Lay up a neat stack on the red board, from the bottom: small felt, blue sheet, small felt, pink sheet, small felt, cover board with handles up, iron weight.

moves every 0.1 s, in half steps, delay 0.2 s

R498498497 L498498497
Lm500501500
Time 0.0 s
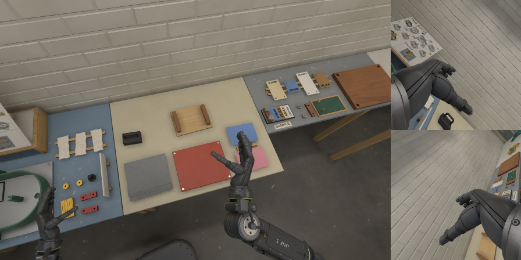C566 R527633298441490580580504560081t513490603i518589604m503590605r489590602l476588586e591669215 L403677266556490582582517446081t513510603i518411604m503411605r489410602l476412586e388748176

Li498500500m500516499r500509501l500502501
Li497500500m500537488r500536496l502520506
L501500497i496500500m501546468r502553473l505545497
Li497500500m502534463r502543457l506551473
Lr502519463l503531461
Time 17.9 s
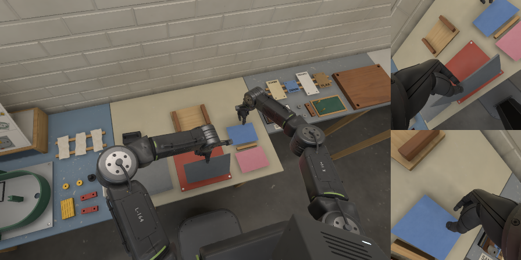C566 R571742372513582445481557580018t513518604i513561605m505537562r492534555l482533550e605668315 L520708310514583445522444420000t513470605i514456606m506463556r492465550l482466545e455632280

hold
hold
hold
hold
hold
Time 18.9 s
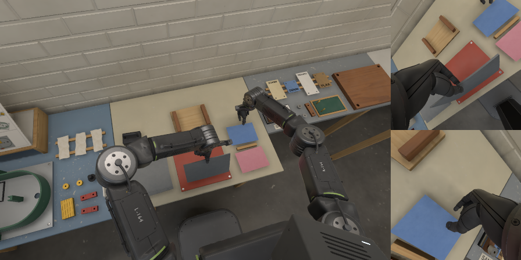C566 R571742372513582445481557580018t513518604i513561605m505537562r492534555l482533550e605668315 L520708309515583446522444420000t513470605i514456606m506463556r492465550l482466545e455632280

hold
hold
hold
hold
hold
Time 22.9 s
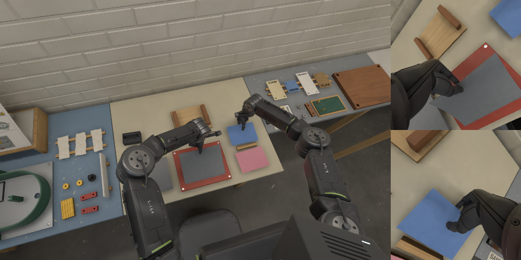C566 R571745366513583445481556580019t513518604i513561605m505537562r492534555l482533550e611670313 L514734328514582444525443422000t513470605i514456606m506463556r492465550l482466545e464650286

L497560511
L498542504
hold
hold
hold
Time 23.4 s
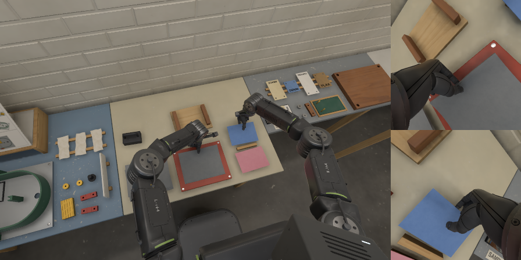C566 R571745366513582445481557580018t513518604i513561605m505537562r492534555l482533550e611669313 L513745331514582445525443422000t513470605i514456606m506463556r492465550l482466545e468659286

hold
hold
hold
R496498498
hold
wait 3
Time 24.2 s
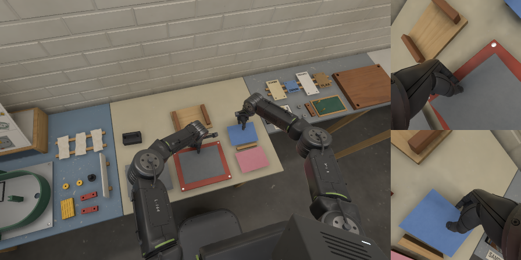C566 R571745366513582445481557580018t513518604i513561605m505537562r492534555l482533550e611669313 L513745331514582445525443421000t513470605i514456606m506463556r492465550l482466545e468659286

R501496497t500505500i500495500 L498498497515500505500t500492498i501506498
R499494498 L498498497531500509500t500500499i500497500m500500503r500500502l500500501e476492492
R500494500t500505500i500495500 L500498496542500511500t500510499i499487500m500500505r500502503e469496489
Rt500504500i500495500 L500500496545500512500t500513499i499485499m500500505r500501505l501502503e470508486
R497494499t500504500i500495500 L501500497547500511500t500513500i499486499m500500502
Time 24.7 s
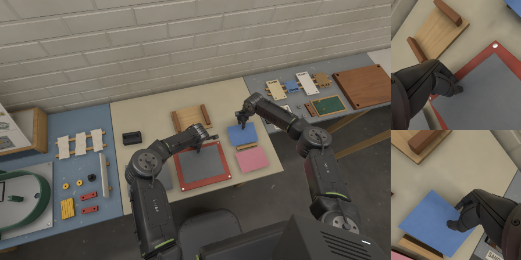C566 R571744366513582445481557580012t513522604i513557605m505537562r492534555l482533550e611669313 L513745331510589457527455415001t513471605i513451606m506463559r492466551l482466546e465657285

R498494501i501495500 L499500498547500511500t500506500i500493500m499500502l501501502
Rt500504500i501494500 L500498500541500509500i500498500l500500501
R500496500t500504500i501495500 L498492501533500508500m500500501l500500501
R499494498t500504500i501494500 L497474502l500500501
R497494499t500504500i501495500 L488454500506500501500
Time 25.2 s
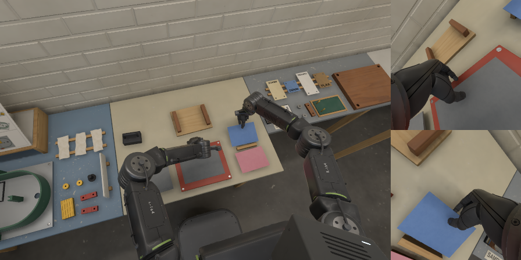C566 R571744367513582445481557580002t513528604i514549606m505537562r492534555l482533550e610669313 L512745333503599486530485406019t513482605i513438605m505464562r492467555l482468549e462658283

R497494499t499504500i500494499 L461440494493502497500e462452488
Rt499504500i500494499 L430438487483502496500
R498494501t500505500 L400446480479502492500
R499492498t500506499i501494498 L384458476474502493500
R500478493t500507499 L374470473474502493500e420464444
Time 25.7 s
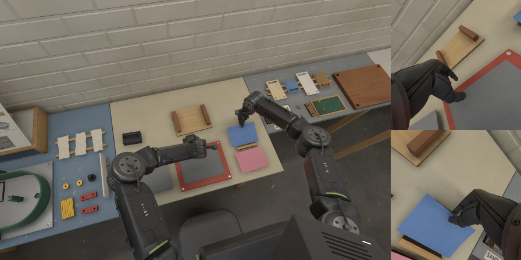C566 R570743367513582445481557580000t513531605i514544606m505537562r492534555l482533550e610669313 L505736332504599484529484406019t513483605i513439605m505464562r492467555l482468549e456652282

R503460482t500508498i501494498 L373478474474502493500e430472445
R508436467t500510497i501492497m500500497r500500498l501500498e549460500 L374486473474502493500e439480444
R505416452e560440498 L374492473474502493500e445492447
R491404437t500510497r500500497e553418502 L373500471476502492500e455502450
R470402427i502491497m500500497l500500498e539410502 L373508474476500492500e462510458
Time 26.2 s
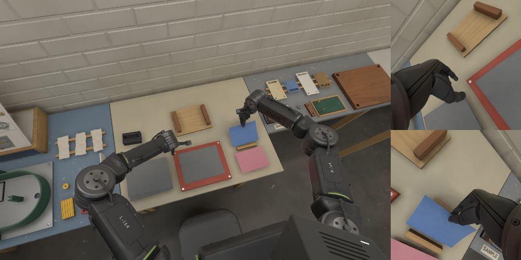C566 R571734363513583445481556581000t513532606i514542605m505537560r492534554l482533548e617663313 L477731326509593464526463411019t513483605i513439605m505464562r492467555l482468550e437644268

R444414419t500511497r500500498e511410507 L377520473476502492500e474522469
R422430414m500500497r500500498l500500498e484420512 L385532475477502493500e484526479
R404452411497498499500r500501498l500501498e460436516 L413540482481502496500e498536497
R395468412e445458518 L442542487485502498500e507536507
R391484413e435478520 L472530494e509528511
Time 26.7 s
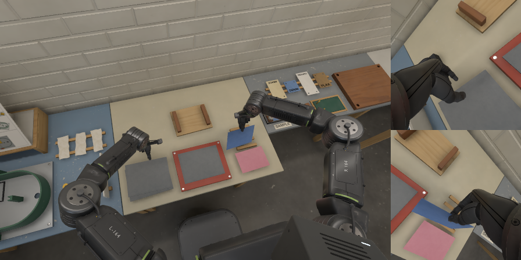C566 R559718347513583446481556581000t514532606i515543606m505537556r492534551l482533546e620646315 L453735320515585449522447418019t513482605i513439605m505464562r492467555l482468550e431648260

R389492414500498500500e422480518 L490516495497500499500e506512506
R389498414500496500500e407482518
R389502414e407484514 L501500497500500500500
R391504413e402494510
R395506415 L502498499
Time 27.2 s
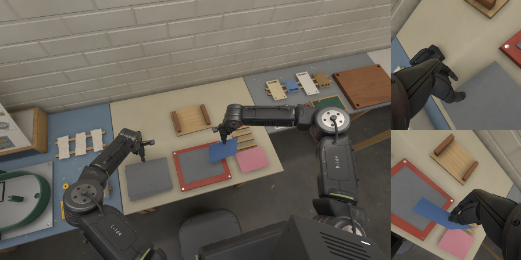C566 R536716330515583446480556580000t514533606i515543606m505537556r492535550l482534545e604640318 L449739319515583446521444420019t513482605i513439605m505464562r492467555l482468550e432651261

R413506425
R433506438
R461502461499498503500
R483500480
hold
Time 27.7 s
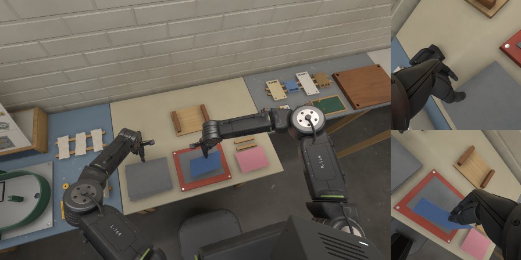C566 R518718316515583446479556580000t514533606i515543606m505537556r492535550l482534545e589641319 L449739320515583446521444420019t513482605i513439605m505464562r492467555l482468550e432651261

R502500499500500500500
hold
hold
hold
hold
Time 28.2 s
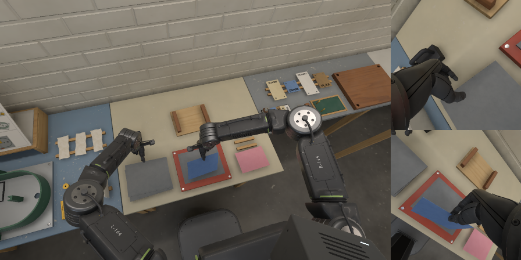C566 R518718315515583446479557580000t514533606i515543606m505537556r492535550l482534545e588642319 L449739320515583446521444420019t513482605i513439605m505464562r492467555l482468550e432651261

R504498500 L504498500
hold
hold
R504500500 L503498498
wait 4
R502506499502504496500 L503510498500502500500
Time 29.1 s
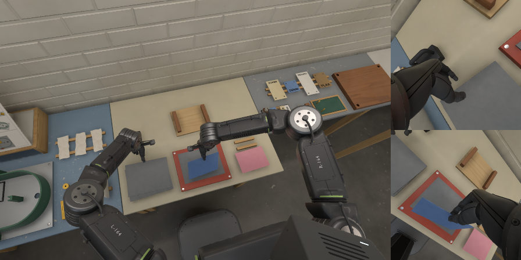C566 R518718315515583446479556580000t514533606i515543606m505537556r492535550l482534545e588642319 L449739320515583446521444420019t513482605i513439605m505464562r492467555l482468550e432651261

R502516499502506492500 L503524498
R503524501504510488500 L504536495500504500500
R501528502505512485500 L505540492500504500500
R503528501505512485500 L508536486501504502500
R502530499505512485500 L509530478501504502500
R502532499504510488500 L512520471
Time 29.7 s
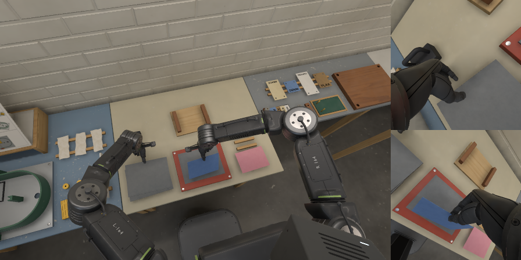C566 R518722316518583446487556582000t514533606i515543606m505537556r492535550l482534545e583644318 L449745319514582445520443420019t513482605i513439605m505464562r492467555l482468550e433655262

R501534502504508491500e471518495 L512510466
R498534515501504494500e475520494 L510498475
R495532529 L507488484
R492536540 L503478493
R492542543 L502474496
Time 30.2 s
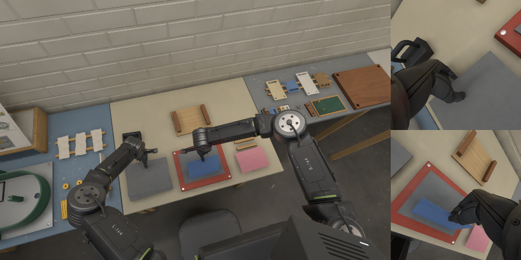C566 R518729317521582447496555583000t514533606i515543606m505537556r492535550l482534545e578647317 L451748314513583445519444419019t513482605i513439605m505464562r492467555l482468550e432655260

R493550538 L502478499
R495554529 L503486498
R496554519
R499548513
R501532506
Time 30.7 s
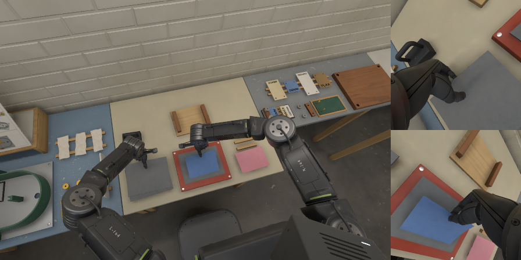C566 R516739325521582446497556583000t514533606i515543606m505537556r492535550l482534545e574656315 L451745314513583445519444419019t513482605i513439605m505464562r492467555l482468550e431653259

hold
R502504499
hold
hold
hold
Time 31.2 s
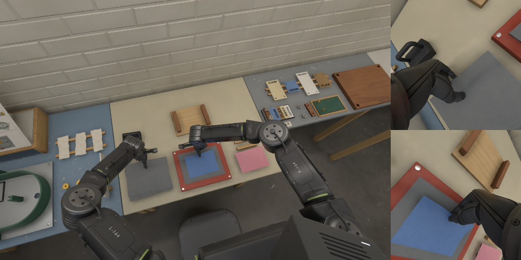C566 R515744327521582447496555583000t514532606i515543606m505537556r492535550l482534545e573659314 L451744314513583445519444419019t513482605i513439605m505464562r492467555l482468550e431653259

R503498498515500505500t500508497i500492497 L502498499t500495500i500505500
R503498498531500509500t499500498i498501499m500500503r500500502l500500501 L502496499
R503498498542500511500t499492499i498511500m500500505r500498503l501498503 Lt500495500i500505500
R503498498546500513500t500490499i498517501m500500505r500498503l500499505e516488507 L503494501t500495500i500505500
R503498498546500513500t500490499i499515498m500500504r500499503 Lt500496500i500505500
R502498499546500513500t500494500i499507499 L501494502t500496500i500506500
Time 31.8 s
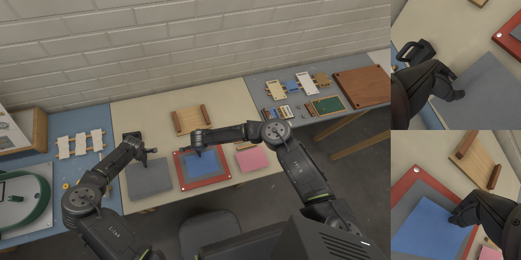C566 R515744327518590461494540591002t512528605i513548606m505536560r492533552l482533547e575655315 L451744314513583445519444419011t513477605i513443605m505464562r492467555l482468550e431653259

R502498499541500512500t500498500 Lt500496500i501506500
R503494501532500510500r500501501 L502494499t500495500i501506500
R509480504521500508500t500501500i500499500 L502496499t500495500i501506500
R524468508513498509500 L503494501t500495500i501506500
R558460513512496519500e592484518 Lt500495500i501506499
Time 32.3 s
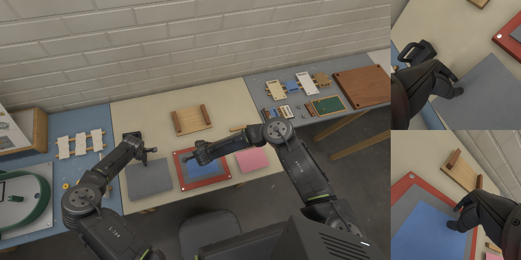C566 R515744328509599489492512599015t513520604i512559605m506536562r492533555l482533550e576655316 L451744314513583445519444419000t513471605i514452606m505464562r492467555l482468550e431652259

R594460514513494528500e641488518 L503494501t500494499i501507498
R621462509515492535500e671488509 Lt500492499i501507498
R633464501518492536500 L504492500t500495498i500505498
R635468489519494533500e685506471 L503476493t500490497i501510497m500500498r500499499l500499499e498486501
R633470478521494529500e692530445 L503456486i501511497m500500497r500500497l500500498e491472489
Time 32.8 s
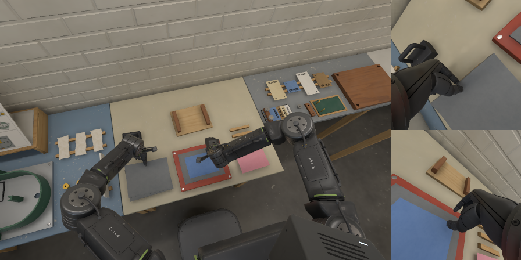C566 R530737331493600499488500599014t513521604i512558605m506536562r492534555l482533550e602651318 L451743315513583445519444420000t513468606i514454606m505464562r492467555l482468550e431652259

R631472467524496523500e687542422 L505434473e478458476
R631474460527496516500e676546401 L509418461m500500497r500500498l500500498
R627480451529496508500e659540388 L512412448r500500498
R625484443530496502500e639536375 L517412440m500500498l501499498
R619492434532496494500e618524376 L524408437m500500498r500499498
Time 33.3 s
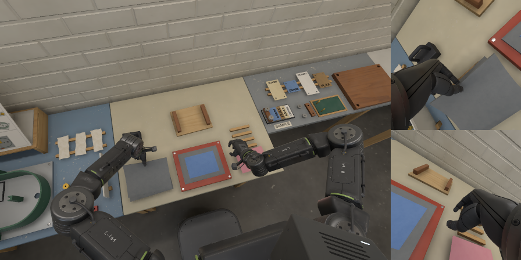C566 R556730327475596515485481597014t513521604i512558605m506536562r492534555l482533550e640658303 L452732310513583446519444419000t513469605i514455606m505463558r492466552l482467547e426644252

R616500429533496489500e599512379 L537402442l500499499
R608514423534494483500e573508395 L566406459
R597530425533494481500e552510413 L592416478
R572542438528494480500e524520447 L618436499
R547548459521494484500e506526472 L630456515497498499500
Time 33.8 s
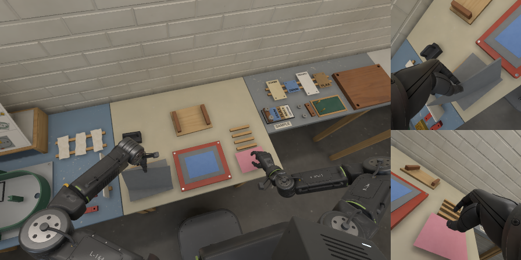C566 R580730314479591535480461590014t513521604i512558605m506536562r492534555l482533550e660662279 L460713300512583446519445419000t513469605i514455606m506463556r492465550l482466545e423635244

R522536479512496490500e499522491 L636476525
L637488530499496498500
L638496529499496498500
R500500496 L638502529
L639504526501496497500e593500592
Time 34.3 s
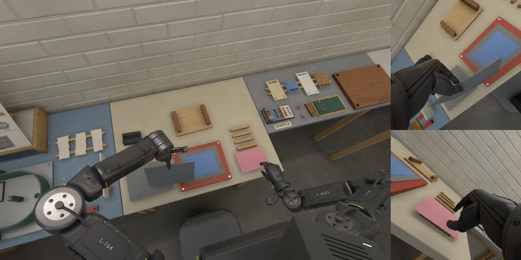C566 R588737308485588546474452584014t513521604i512558605m506536562r492534555l482533550e661665276 L487705304513583445520444420000t513469605i514455606m506463556r492465550l482466545e434631262

L635506524
L618506518
L593506513
L555504505
hold
